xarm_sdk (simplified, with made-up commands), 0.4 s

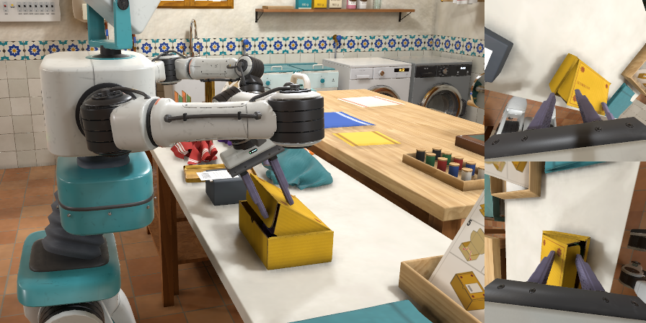R 407 -92 133, 41 -2 -91, -91 4 -41, 53. L 431 117 170, -6 -45 -89, 65 -70 31, 50. Base. Camera 0 -1149 578, 28 91 -29, 96 -29 1
right.set_servo_cartesian([406.9, -92.4, 133.3, -155.5, -0.1, -92.3])
right.set_gripper_position(352)
left.set_servo_cartesian([430.8, 117.1, 170.4, 161.1, 19.2, 36.6])
left.set_gripper_position(333)
base.move(0.0, 0.0, 0.0)

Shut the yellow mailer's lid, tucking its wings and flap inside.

right.set_servo_cartesian([395.7, -92.3, 110.5, -149.9, -0.1, -92.2])
right.set_gripper_position(340)
left.set_servo_cartesian([413.2, 144.5, 176.1, 167.5, 29.5, 52.4])
base.move(-0.1, 0.0, 0.0)
